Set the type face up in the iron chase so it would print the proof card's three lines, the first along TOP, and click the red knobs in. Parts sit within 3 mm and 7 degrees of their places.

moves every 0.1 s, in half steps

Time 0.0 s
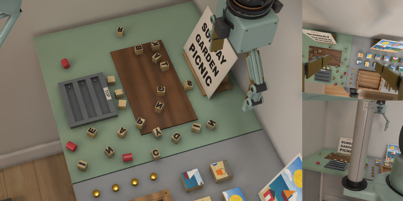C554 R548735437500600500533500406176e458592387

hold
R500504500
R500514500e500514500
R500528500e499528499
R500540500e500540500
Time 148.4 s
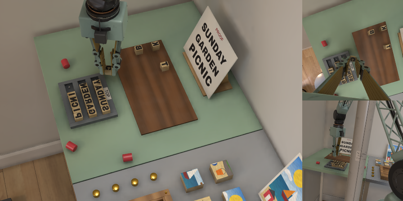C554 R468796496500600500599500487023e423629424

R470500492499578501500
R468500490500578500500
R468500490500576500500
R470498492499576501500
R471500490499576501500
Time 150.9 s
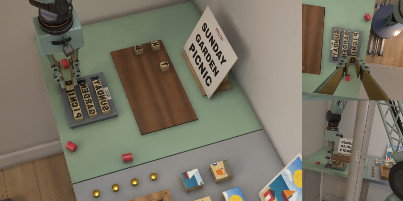C554 R438801487500600500405500468023e408622422

R501532499
R501522499
R500516497
R500512497500500500510
R501506499500500500506
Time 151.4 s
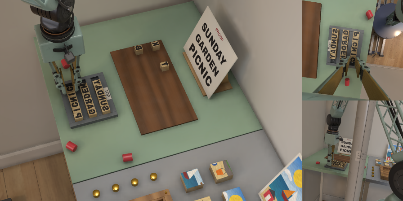C554 R438807486500600500405500468024e410625425

hold
hold
hold
hold
R500472500
R499448501501500501506
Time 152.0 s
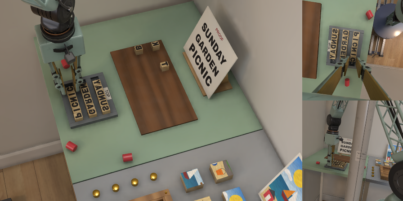C554 R438805486500600500405500468029e410624424

R499452504503500505500
R499478513505500512500
R500490521511498523500
R499488528520496531500
R500492533527496532500
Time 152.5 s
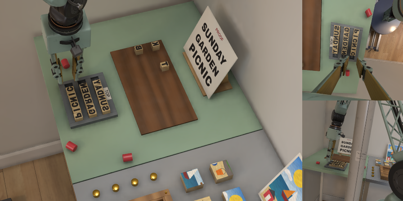C554 R438797490486599508406490466035e414622418

R498498533530498532500
R498502533534500528500
R498504533537500525500
R495502530538500521500
R496504531538502515500
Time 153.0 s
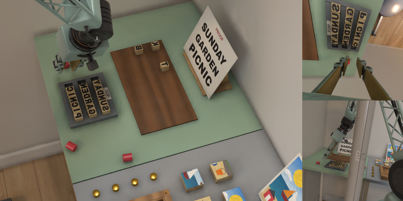C554 R437798499465587534411479460035e427626417

R493506532539504508500
R490512532538506502500
R490518532534506495500
R490520532529504488500
R491520525522504487500
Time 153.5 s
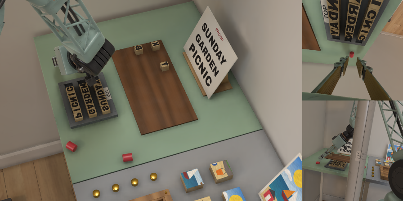C554 R434801507466573559410492458035e433631420

R494516516515502489500
R496508507
hold
hold
R500520500
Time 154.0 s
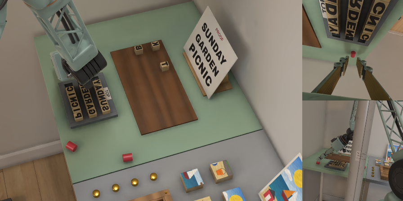C554 R434803509470571564409499459035e433633422

R500538500
R500538503
R500524500501500499475
hold
hold
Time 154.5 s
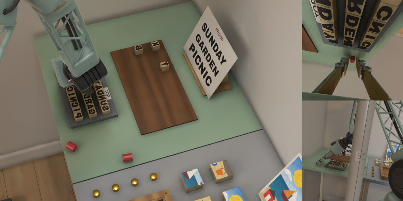C554 R434810510471570565409500458023e437638427

hold
hold
hold
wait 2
R500488500
R500476500500498500500
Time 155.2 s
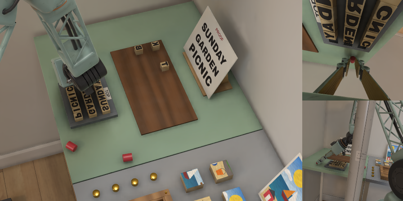C554 R434809510471570565409500459020e436637426

R500478500507488493500
R501492501516476485500
R503498500525454472500
R504496498532436459500
R503494500534428453500
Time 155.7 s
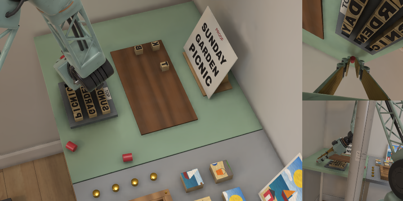C554 R434806509465567565429526435020e440638424

R504496501536428451500
R504496501538428451500
R503496503540428452500
R503500503540428452500
R504500501541428454500
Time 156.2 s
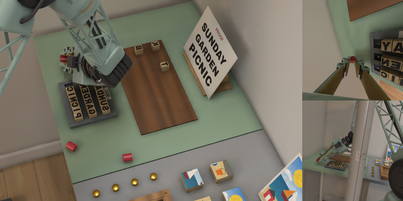C554 R435805510451564560502569428020e446642425

R504500501544428454500
R503500503546430455500
R501504501546430458500
R503504503546428458500
R502502504547428459500
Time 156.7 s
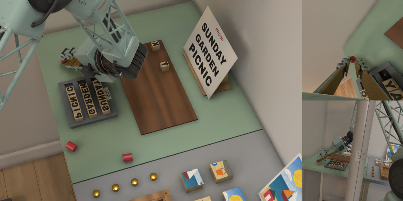C554 R436805510440563550565574484020e450647428

R502502504547428459500
R502504504547428462500
R502504504547428462500
R502504504548426465500
R502504504548426468500
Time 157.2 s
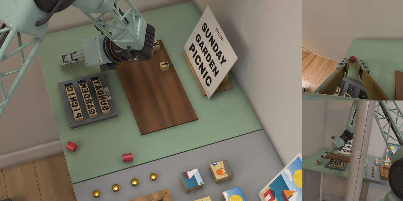C554 R436806511434566535570538560020e450651432

R502504504545428471500
R500504503542434474500
R500502503531450480500
R500502503519470488500
R500502503508486494500
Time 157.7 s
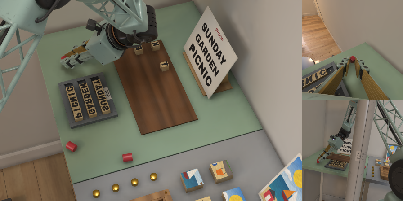C554 R437807512433571522533502594020e448654437

R500500500
hold
hold
R500510500501498501500
R500516500
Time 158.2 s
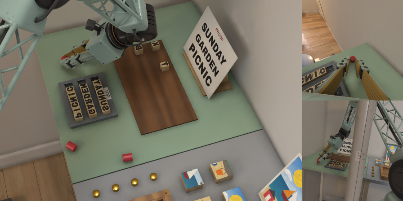C554 R437807512433571522531500595020e449654437

R500516500
R500510500501500499514
hold
hold
hold
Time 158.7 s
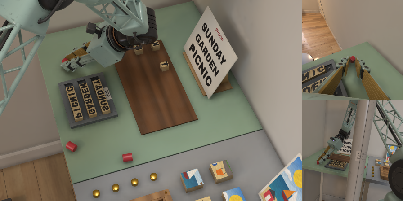C554 R437810512433571522530499595031e449656438

hold
hold
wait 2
R500472500
R500450500499500499500
R497456500494498492500
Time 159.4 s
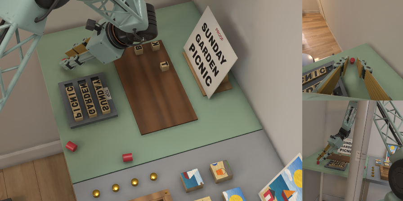C554 R437804512433571522530499595035e448652436

R495484503486494482500
R486498506477494466500
R485496508470496449500
R482494508471500439500
R485494508477502436500
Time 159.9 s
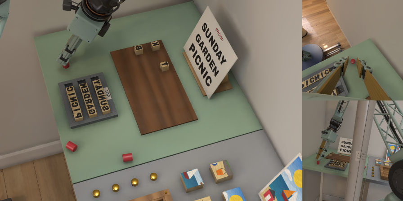C554 R434802513459591504529508595035e427641438

R483494507487504440500
R485496505494506444500
R487500502499504459500
R490500502500502473500
hold
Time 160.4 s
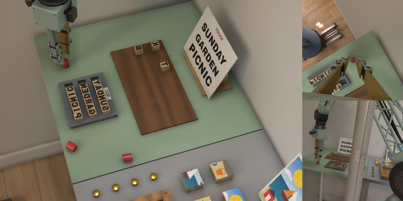C554 R431802514498600500535501594035e405632437

R499498501
R501498501501500499500
R499500501
hold
R500504500
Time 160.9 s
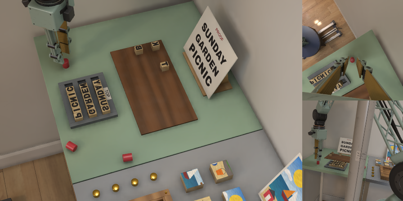C554 R430801514500600500535500594035e404632437

R500520500
R500536500
R500536500
R500522500500500500475
R500510500
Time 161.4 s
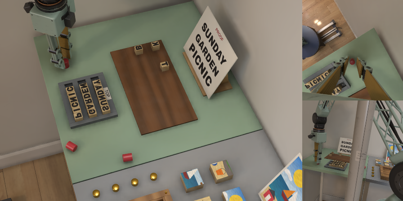C554 R430808514500600500535500594035e405635440

hold
R499500499
hold
hold
hold
hold
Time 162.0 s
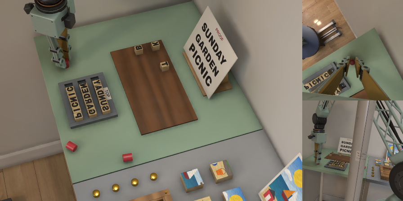C554 R430808514500600500535500594020e405635441

R500472500
R503448500500502500500
R514440491500514500500
R532458483499530501500
R560474463499558501500
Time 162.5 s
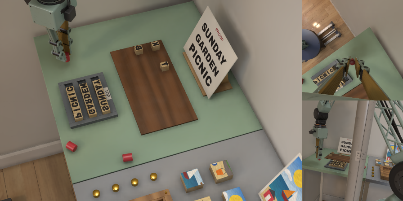C554 R433798513500600501545499589020e405630434

R585488450500580500500
R593502444500588500500
R585510447499582499500
R563514462497562497500
R538512478497538497500
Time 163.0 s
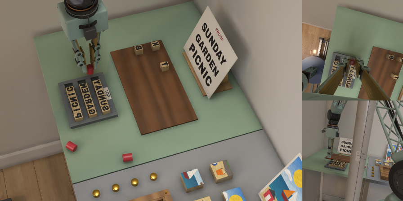C554 R454798500498600501592501539020e417628427

R516508491497516497500
hold
R500500500500500497500
hold
hold
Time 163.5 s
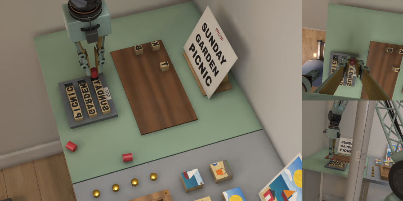C554 R456799499500600500595500532020e418629427

R500512500
R500524500
R501528499
R500524497
R501518499
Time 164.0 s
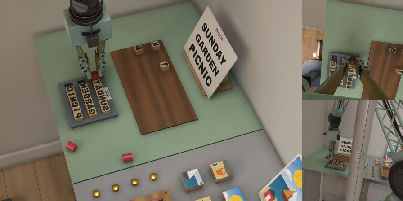C554 R456804498500600500595500532020e419631429

R501516499
R500514500
R500516500
R500516500
R500520500
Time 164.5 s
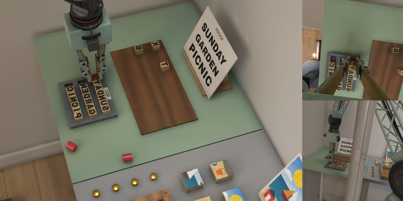C554 R456807498500600500595500532020e420632431

R501524501
R500526500
hold
hold
R500512500
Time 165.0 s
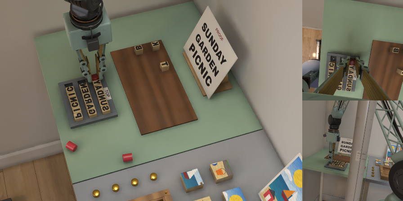C554 R456807498500600500595500532020e420633431

R500500500
R500496500
hold
hold
R500500500
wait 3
R500500500500500500510
R500500500500500500508
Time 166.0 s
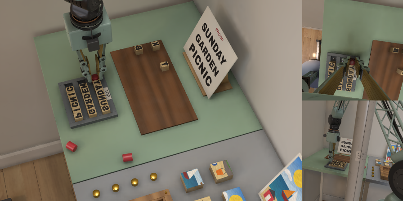C554 R456807498500600500595500532020e420632431

hold
hold
hold
hold
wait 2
R500472500
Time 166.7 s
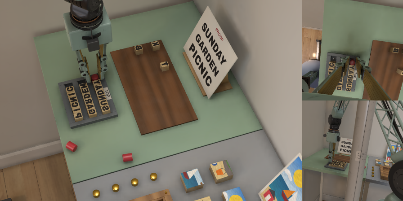C554 R456807498500600500595500532029e420632431

R500446500499502501506
R498444487499514504500
R497472470498530509500
R493488442497554519500
R489492423494574524500
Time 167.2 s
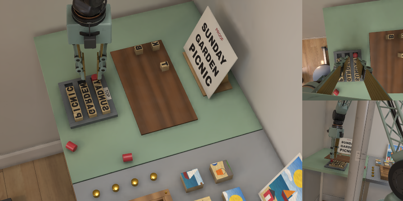C554 R455797490492600500600508503035e420627422

R489498413490586529500
R488500414488588532500
R491504414485586535500
R490502416484584536500
R488504417481582536500
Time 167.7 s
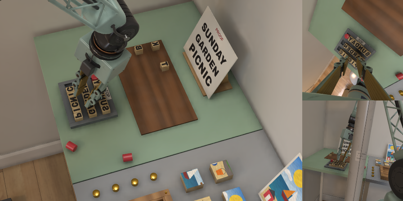C554 R453797467466594507566529431035e432624410

R488504417479582538500
R488504420479580538500
R490504421478578539500
R489504423477576541500
R490508424475576542500
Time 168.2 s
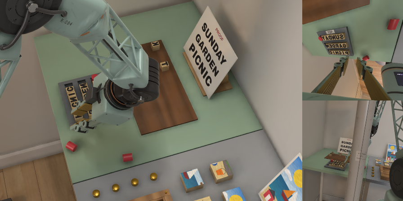C554 R450798447446581524491523403035e447626396

R489514428477572541500
R489524437477564538500
R492524452482544529500
R494518471487526518500
R496510486492512506500
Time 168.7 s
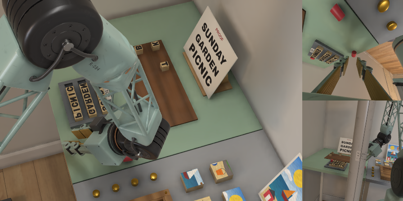C554 R448803434440570539446501416035e463631384

R498504496496502502500
hold
hold
R500520500
R501538501500498500500
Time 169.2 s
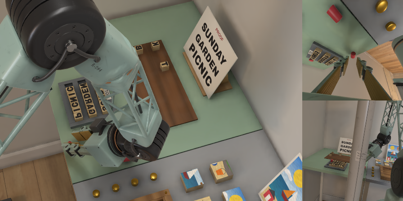C554 R448805434440571538446500416035e464633385

R501538501500498500500
R500522500500498500475
R499510499
R500504500
hold
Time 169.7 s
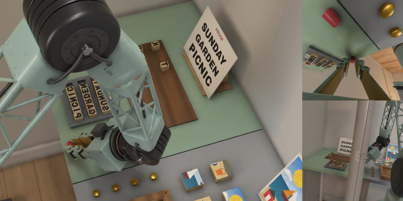C554 R448810434439570537447500415021e469637387

hold
hold
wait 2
R500486500
R500474500
R501474501495500503500
